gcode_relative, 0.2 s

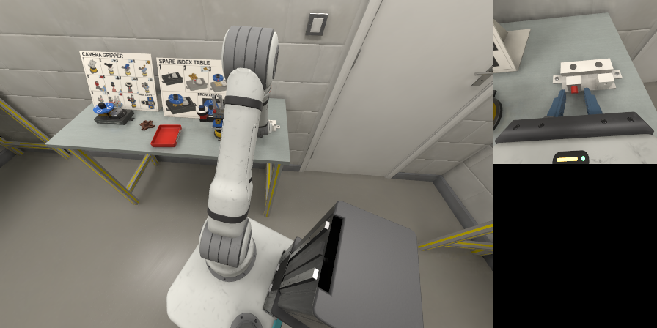R 229 -578 29, 28 -68 -67, -92 -38 0, 35. Base. Head -62 52. Camera -41 84 632, 29 -54 -79, -88 -47 0

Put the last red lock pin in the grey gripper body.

G91 G1 X0.0 Y-0.2 Z-0.6 A0.3 B-0.4 C0.0 S0.0
